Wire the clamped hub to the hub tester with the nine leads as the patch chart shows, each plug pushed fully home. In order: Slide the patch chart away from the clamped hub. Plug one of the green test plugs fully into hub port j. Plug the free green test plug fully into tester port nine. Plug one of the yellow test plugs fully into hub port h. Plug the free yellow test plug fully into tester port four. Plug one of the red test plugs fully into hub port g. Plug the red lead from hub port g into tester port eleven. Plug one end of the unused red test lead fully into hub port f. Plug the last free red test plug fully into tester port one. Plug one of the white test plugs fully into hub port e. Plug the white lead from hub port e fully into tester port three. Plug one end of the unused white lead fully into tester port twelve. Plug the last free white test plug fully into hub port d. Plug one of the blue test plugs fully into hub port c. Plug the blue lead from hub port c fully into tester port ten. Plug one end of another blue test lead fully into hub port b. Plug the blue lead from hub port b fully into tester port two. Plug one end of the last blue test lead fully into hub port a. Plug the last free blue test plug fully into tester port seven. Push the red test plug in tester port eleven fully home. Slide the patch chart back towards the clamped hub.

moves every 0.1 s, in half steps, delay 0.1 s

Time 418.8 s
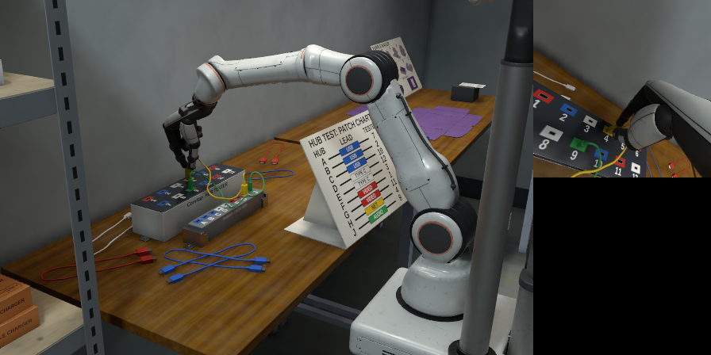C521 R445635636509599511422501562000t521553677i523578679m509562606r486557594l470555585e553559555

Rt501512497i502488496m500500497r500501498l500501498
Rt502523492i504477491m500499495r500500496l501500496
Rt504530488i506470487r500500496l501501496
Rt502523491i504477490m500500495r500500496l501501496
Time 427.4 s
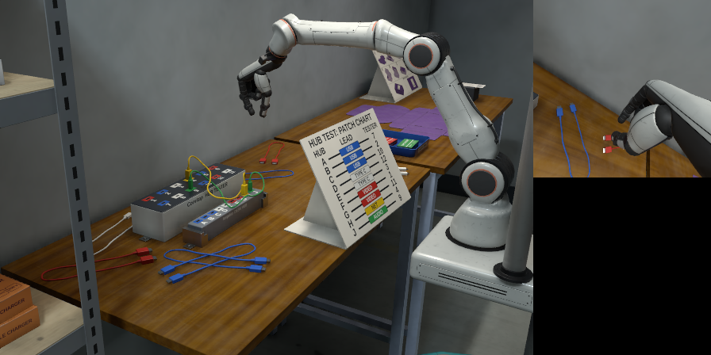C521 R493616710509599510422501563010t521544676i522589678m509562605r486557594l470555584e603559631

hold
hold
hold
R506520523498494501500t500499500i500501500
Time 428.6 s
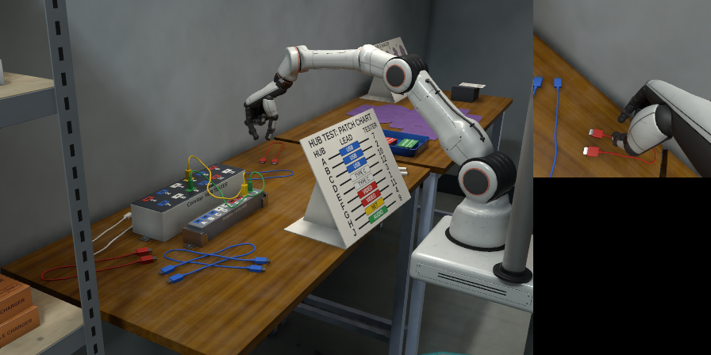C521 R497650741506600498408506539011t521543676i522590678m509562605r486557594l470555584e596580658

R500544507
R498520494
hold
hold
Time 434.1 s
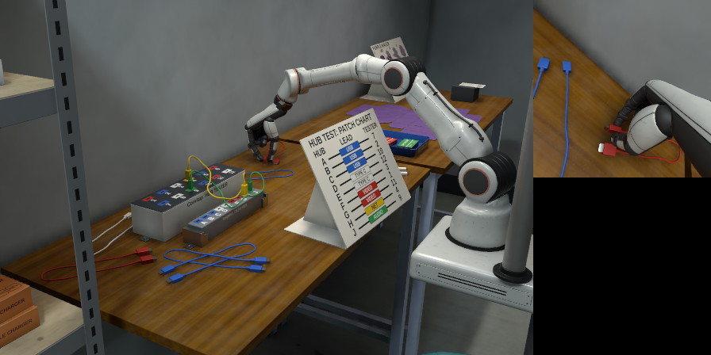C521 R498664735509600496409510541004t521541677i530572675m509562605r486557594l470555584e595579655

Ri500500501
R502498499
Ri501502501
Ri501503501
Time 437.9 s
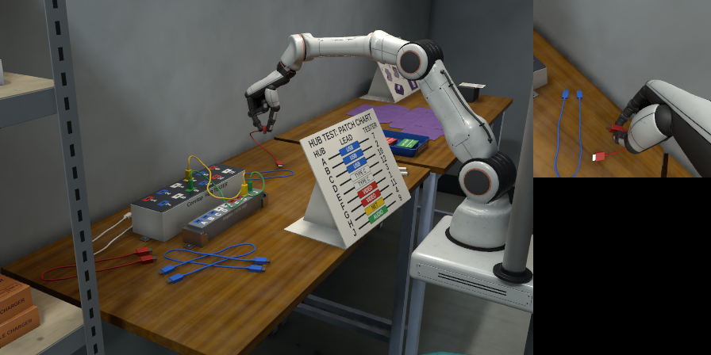C521 R497631717504600500405504532001t518547677i525573676m509564589r486561579l469560572e604563641

R494492378501452502500
R494498374500448500500
R495500375498448501500
R494500374498448501500
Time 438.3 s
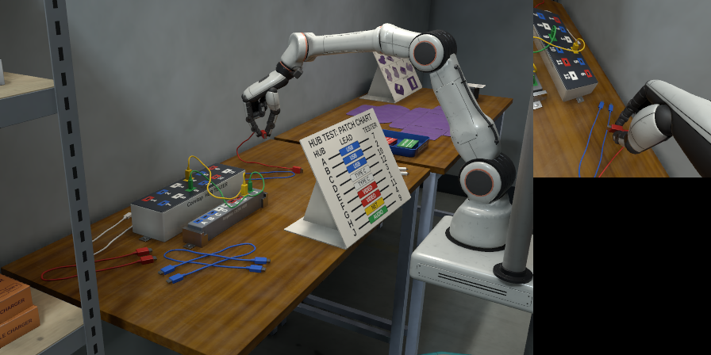C521 R495630690503600504400503495001t518547677i525573676m509564589r486561579l469560572e609557632

R495498372498448501500
R495500372498448501500
R494500374497448502500
R493500372497448502500t501517495
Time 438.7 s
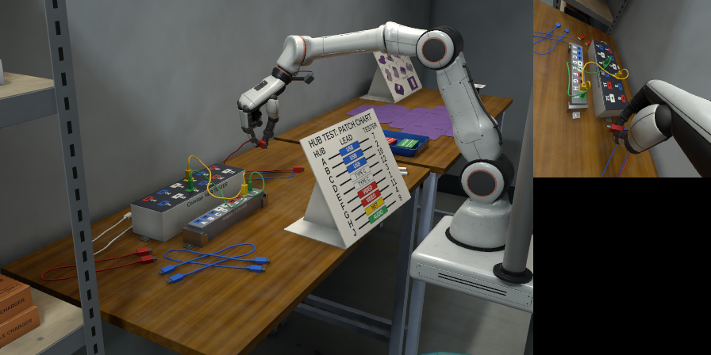C521 R494630663499600506409502458001t518547677i525573676m509564589r486561579l469560572e610554625

R495500372497446502500
R494504378497450502500
R495514380498456504500
R496536391499466506500
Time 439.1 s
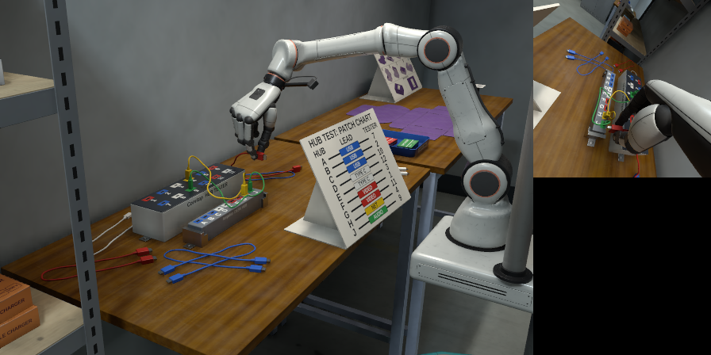C521 R491632636495600506430501428000t517547677i525573676m509564589r486561579l469560572e609554620

R499566406501482509500
R501580434502494511500
R502570460
R503546483499500506500
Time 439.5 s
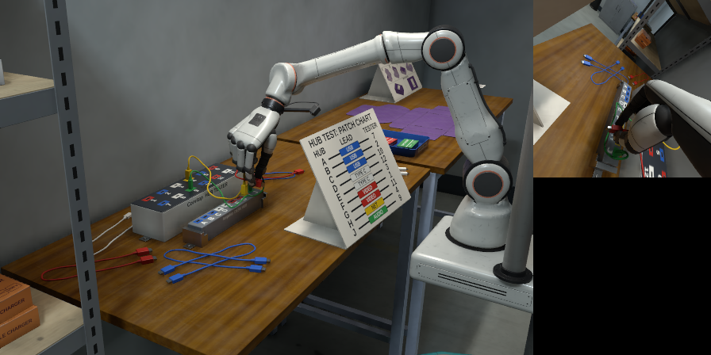C521 R491646620489599507437499422000t517547677i525573676m509564589r486561579l469560572e609553616

R504522495
Rt506520494i501489496
hold
hold
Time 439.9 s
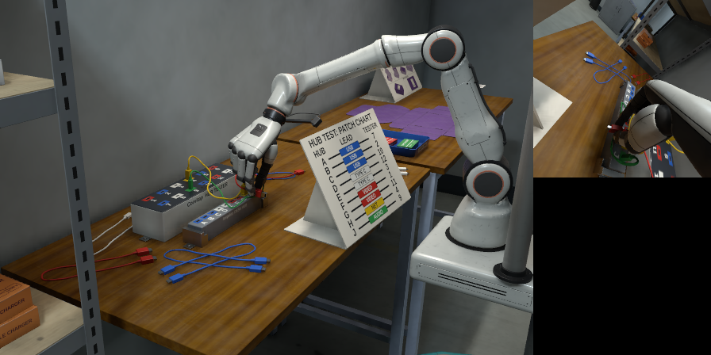C521 R491649620488599507437498422000t519548676i524575677m509564589r486561579l469560572e609553616

hold
hold
R502498503
hold
hold
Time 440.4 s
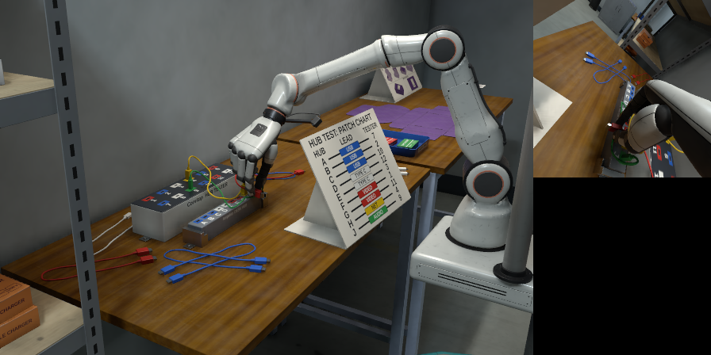C521 R491649620488599507437498422000t519548676i524575677m509564589r486561579l469560572e609553616

hold
R503506501500504500500
R504516502502508499500
R504522502501508497500
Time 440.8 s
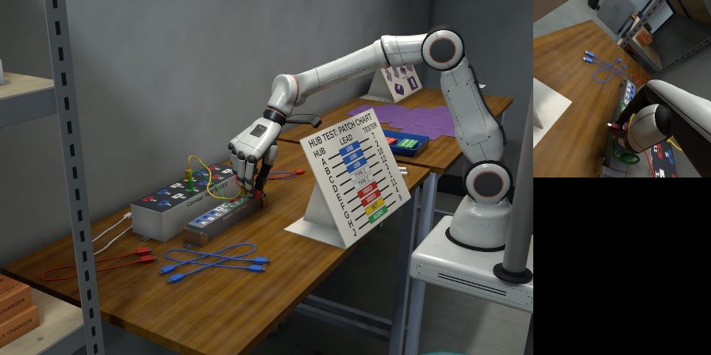C521 R491651620489599508435498424000t519548676i524575677m509564589r486561579l469560572e609553616

R501520502499506498500
R501518502498502497500
R501516502497500495500
R499520503495500493500
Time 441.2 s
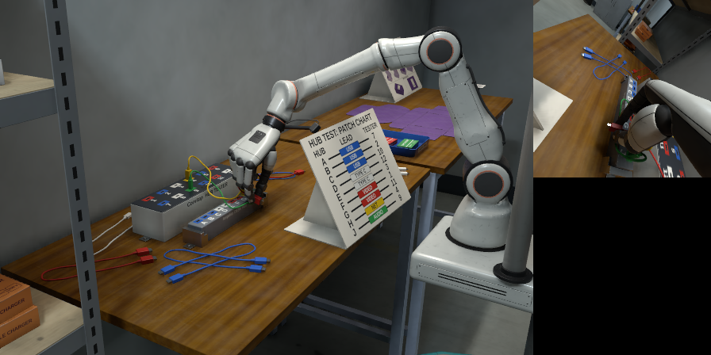C521 R491655620492599506433499426000t519548676i524575677m509564589r486561579l469560572e607554617

R499522503493500490500
R498516504492500488500
R499512503493500490500
R506508501497500495500
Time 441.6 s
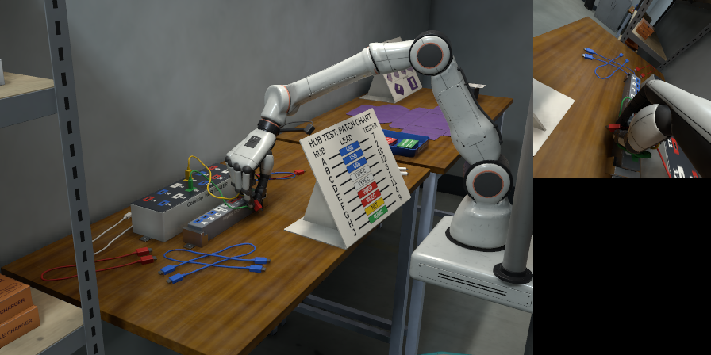C521 R490658620499600501433500426000t520549676i524576677m509564589r486561579l469560572e601557619

R511506498498500497500
R516502492
R518494490
R514476493
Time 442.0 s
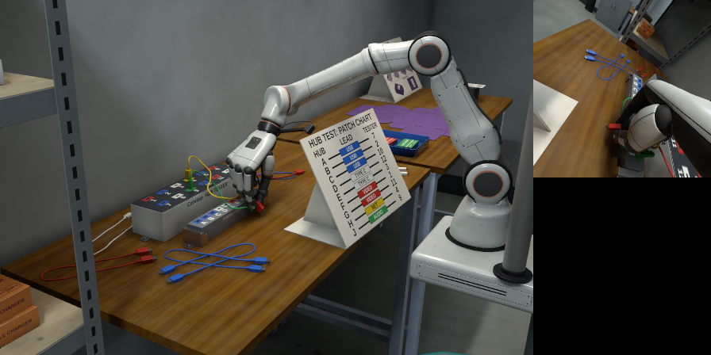C521 R493659619500600500433501426000t520549676i524576677m509564589r486561579l469560572e603556618

R509452496
R504422499500506500500
R500400500501512502500
R493380505501524502500
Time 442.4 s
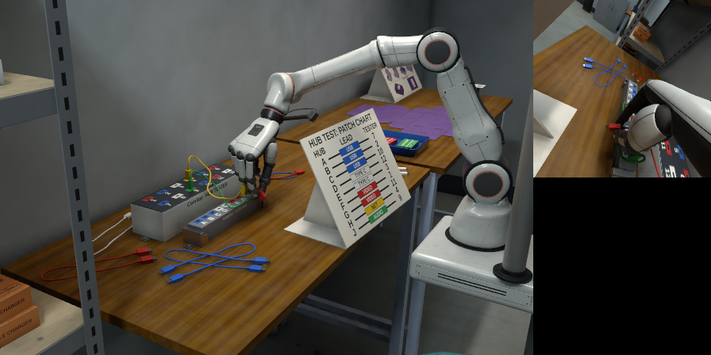C521 R493643619500600501429500429000t520549676i524576677m509564589r486561579l469560572e609553616

R486378507501534502500
R484386508504542502500
R486406507504546502500
R486442507504552502500
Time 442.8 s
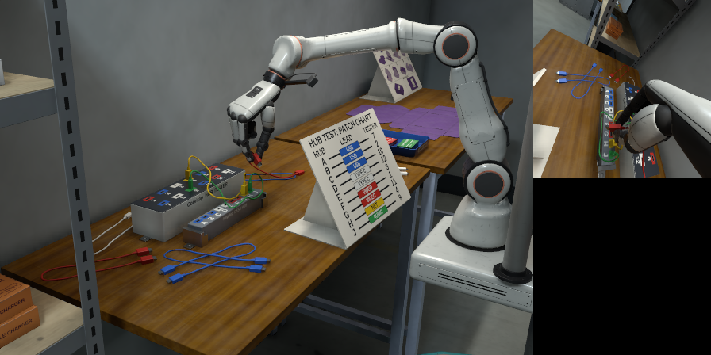C521 R490620620499600502411500454000t520549676i524576677m509564589r486561579l469560572e617549612

R487478506504558502500
R489498505503558501500
R491500504504556502500
R491502504506554501500
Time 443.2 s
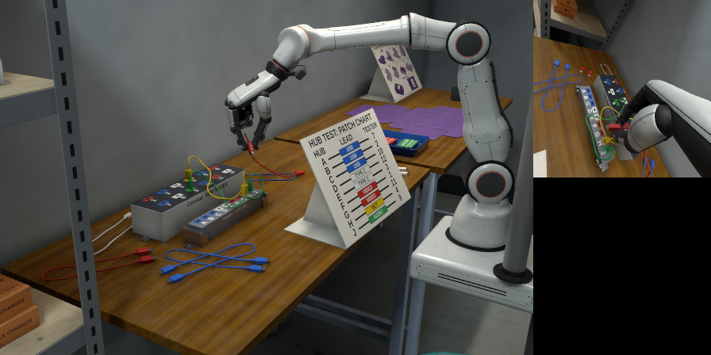C521 R487617622500600503400500495000t520549676i524576677m509564589r486561579l469560572e621548609

R491502504506554501500
R489502505507556500500
R489512505515550497500
R487530502527542494500
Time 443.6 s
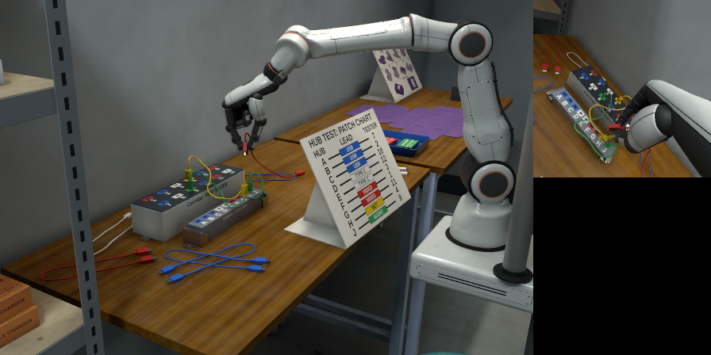C521 R484617623502600507406500535000t520549676i524576677m509564589r486561579l469560572e619549606

R486546500537536490500
R482558498545532484500
R480568499551530480500
R482576498550526478500
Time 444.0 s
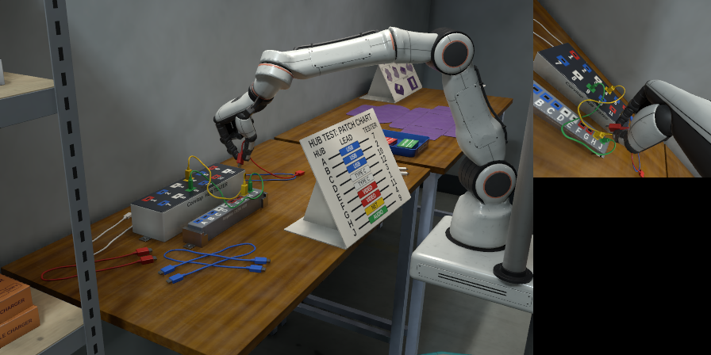C521 R481628624517593534418494557000t520549676i524576677m509564589r486561579l469560572e601556600

R484580498541522479500
R492572498528516484500
R500558500
R504532502
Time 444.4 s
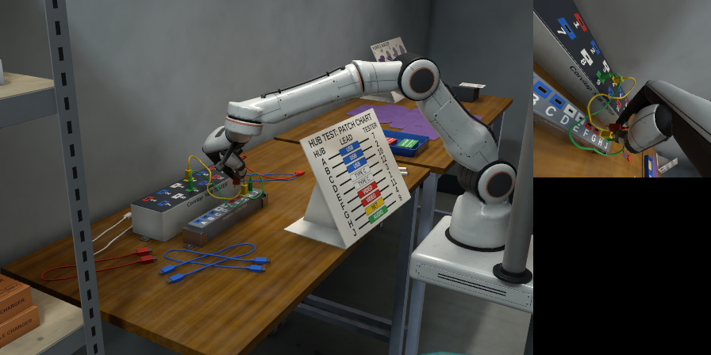C521 R478643624532581549425490565000t520549676i524576677m509564589r486561579l469560572e585568594

R506514501
R503502501
hold
hold
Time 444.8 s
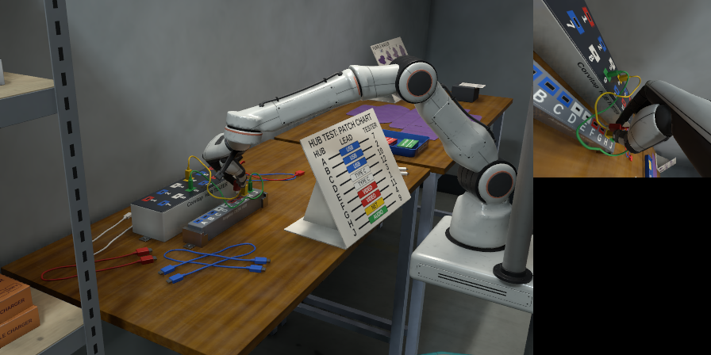C521 R479644625532581549425490565000t520549676i524576677m509564589r486561579l469560572e585568594

hold
R505500494511496495500
R507504488523494491500
R505508487528492491500
R506510491523494491500
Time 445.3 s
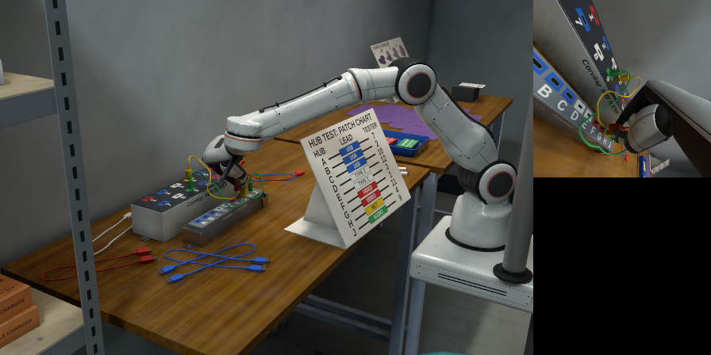C521 R479645623533574558422487561000t520549676i524576677m509564589r486561579l469560572e583570591

R507510495514496495500
R504512499
R499506503
R495500506
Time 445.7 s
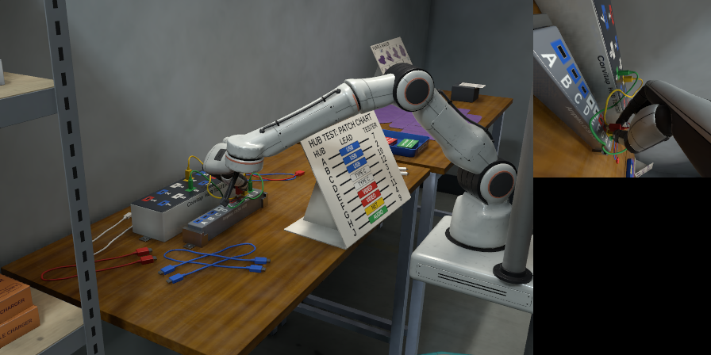C521 R480647623534568565420484558000t520549676i524576677m509564589r486561579l469560572e582572589

R491498508
R490498510
R491498508
R495498506
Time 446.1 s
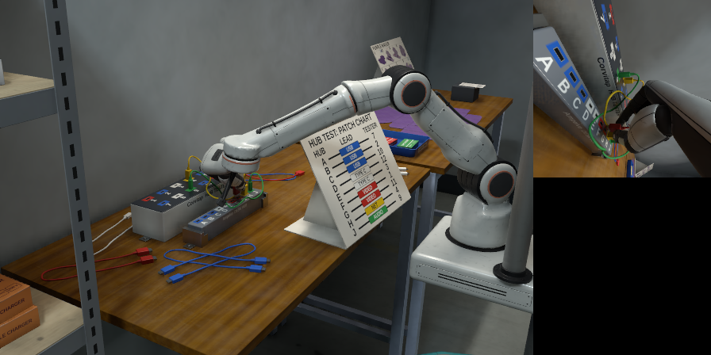C521 R477647625534568565420484558000t519549676i524576677m509564589r486561579l469560572e580574590

R504494499
R513488494
R516486492
R516488492
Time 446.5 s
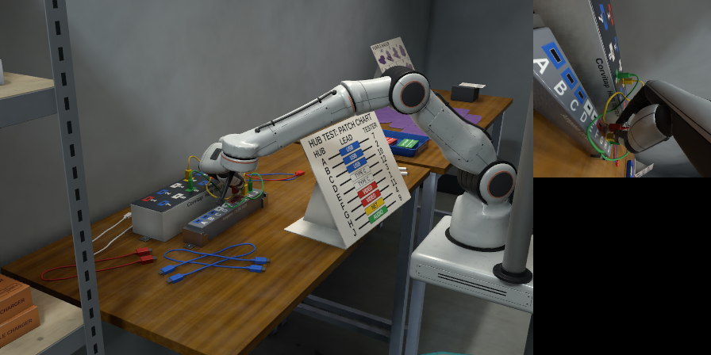C521 R478646624534568565420484558000t520549676i524576677m509564589r486561579l469560572e581572589

R511492495
hold
hold
R502498503493502505500
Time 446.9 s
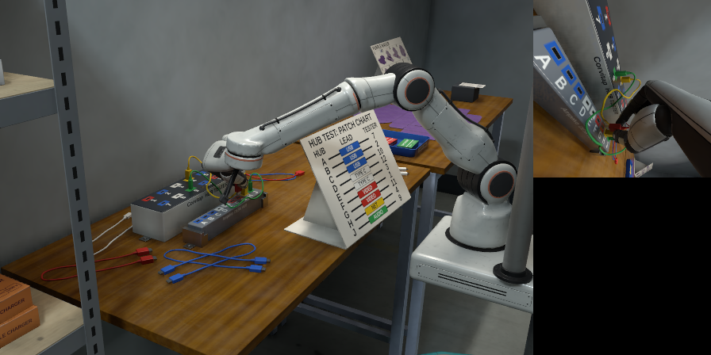C521 R479645623534568565420484558000t520549676i524576677m509564589r486561579l469560572e582572589

R505496507487504509500
R507496510479504512500
R508498509476502514500
R506500505482502512500
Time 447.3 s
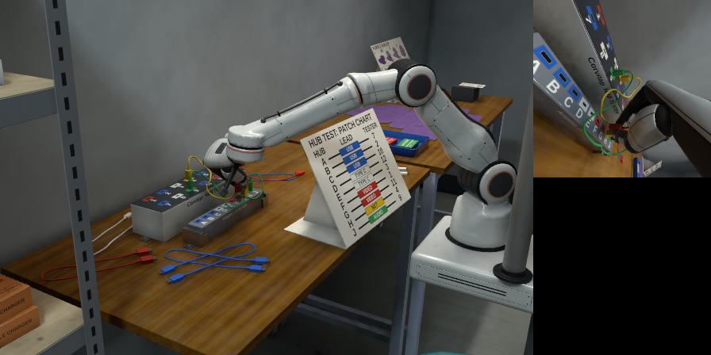C521 R479646624530577557422485561000t520549676i524576677m509564589r486561579l469560572e586567593

R503502505490502507500
R501508502497500502500
R503508501
R507504503
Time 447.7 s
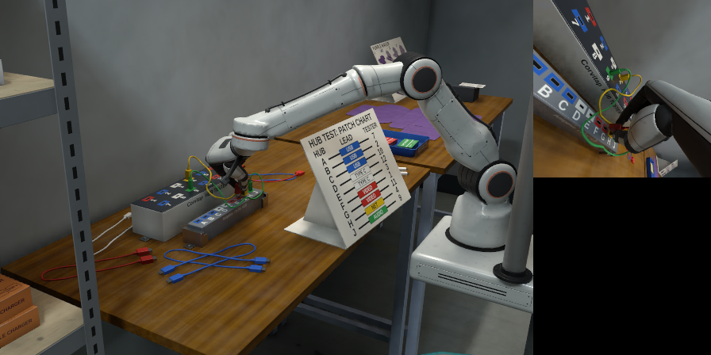C521 R480647624527582551424486563000t519549676i524576677m509564589r486561579l469560572e587566594

R507502507
R506502508502500499500
R506502505505500497500
R501504497514500493500
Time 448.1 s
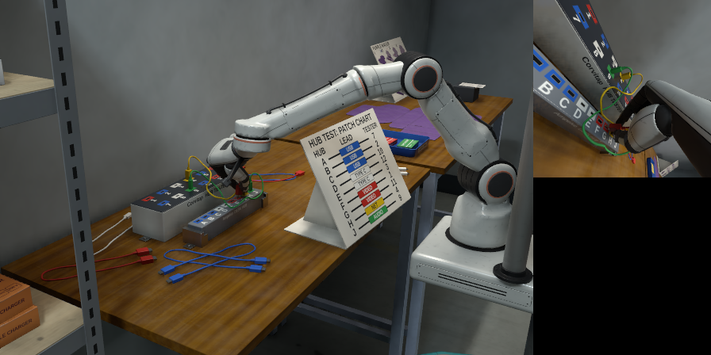C521 R480648625528581552423486563000t519549676i524576677m509564589r486561579l469560572e587566594

R496506491523500487500
R494508487523500487500
R495508489518500488500
R500506493510500493500
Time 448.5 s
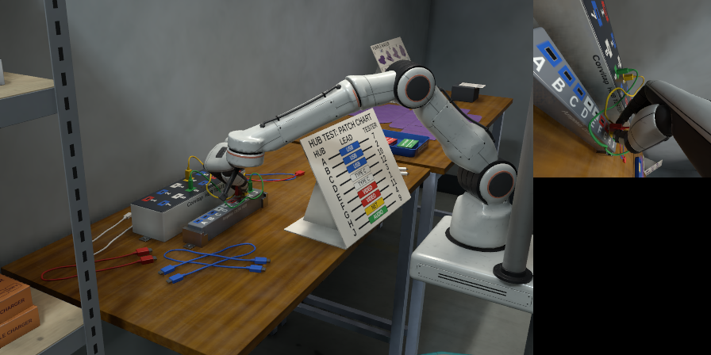C521 R479648624534571562422484561000t518550676i524576677m509564589r486561579l469560572e581573589

hold
hold
hold
R504500502490502507500
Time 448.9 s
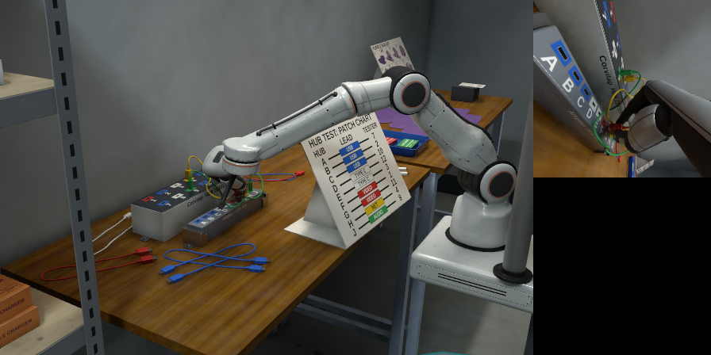C521 R479649623535568564422483560000t518550676i524577677m509564589r486561579l469560572e580574589

R505498504479502515500t506516495i502484494
R507498507470502520500
R507498507465504524500
R508498509464504525500
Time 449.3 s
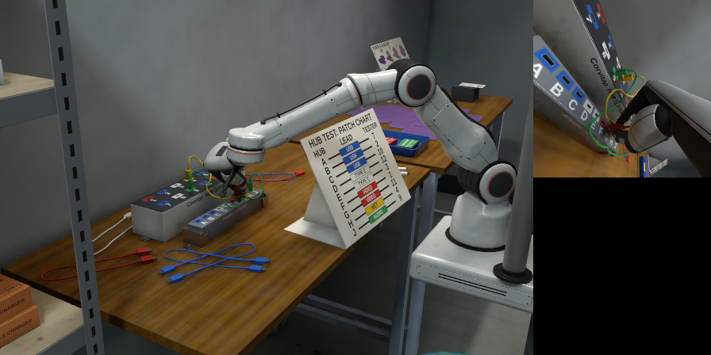C521 R479649624528581552424485564000t518550676i523577678m509564589r486561579l469560572e587566594

R508496509462504526500
R508496509462504526500
R507498507465504526500
R507498507470502523500
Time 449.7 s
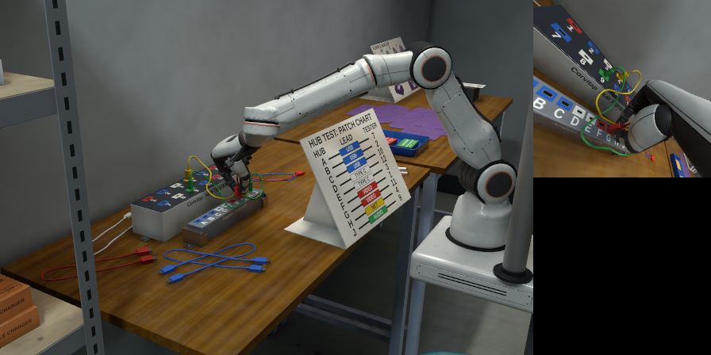C521 R480649624513595527429490569000t518550676i523577678m509564589r486561579l469560572e598558600

R507498507475502520500t505516495i503484494
R504500502483502511500
hold
R501498502
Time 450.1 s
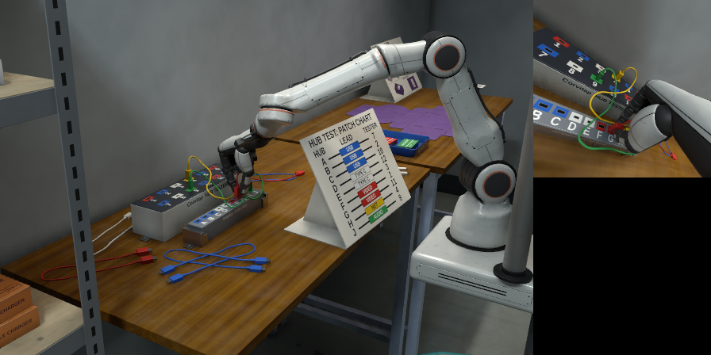C521 R480649624502599512431493572000t518551675i524577678m509564589r486561579l469560572e603555603

hold
hold
hold
hold
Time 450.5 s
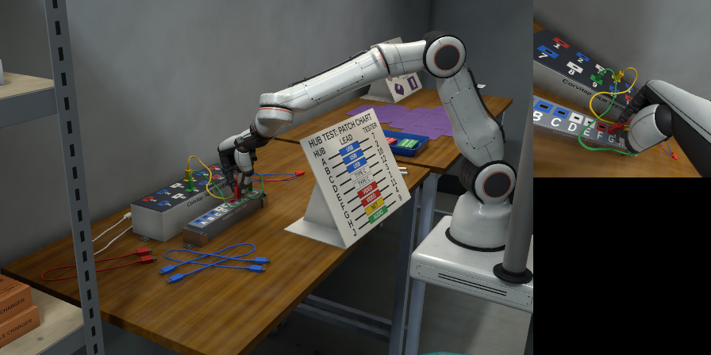C521 R480649624502599512431493572000t518551675i524577678m509564589r486561579l469560572e603555603

hold
hold
hold
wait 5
R502498496
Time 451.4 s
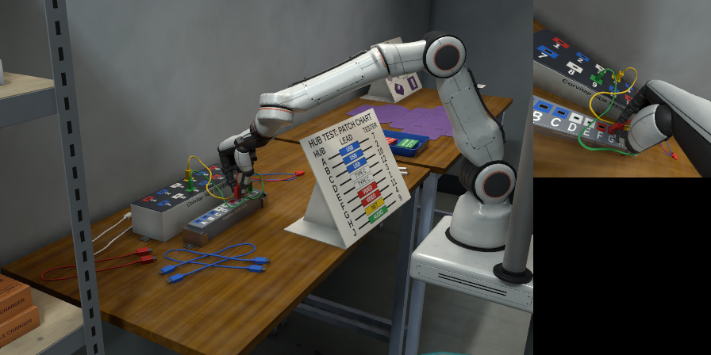C521 R480649624502599512431493572000t518551676i524577678m509564589r486561579l469560572e603555603

R503500493t506520494i503481492
R504502495501500502500t506521494i503480492
R503506498
R503508498501500502500t506521493
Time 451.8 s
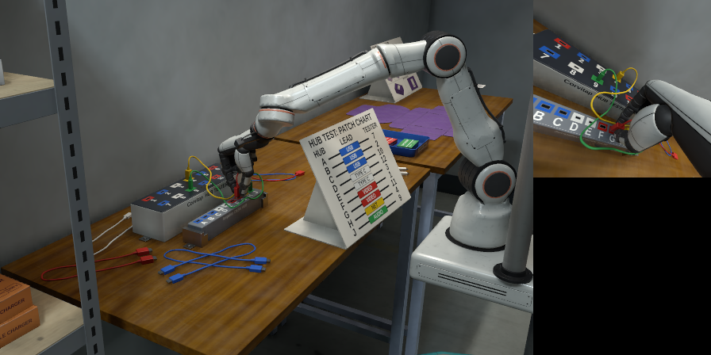C521 R480650623501599512431492572000t517551676i524577678m509564589r486561579l469560572e603555602

R503510498i504479492
R504510499
hold
hold
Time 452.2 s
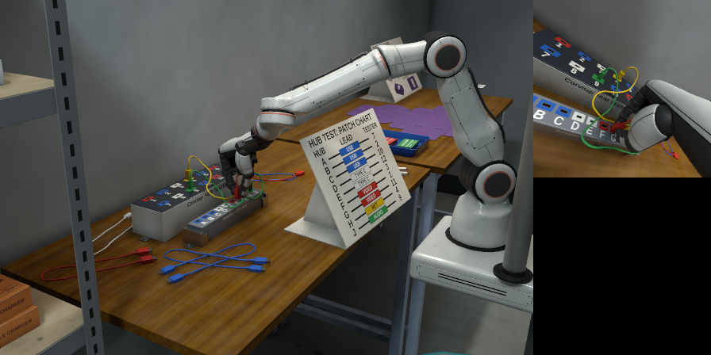C521 R480651623501599513431491572000t517552675i527577678m509564589r486561579l469560572e603555602

R502502499
hold
R503506498499500503500
R504508499502500506500
R504512499502498506500
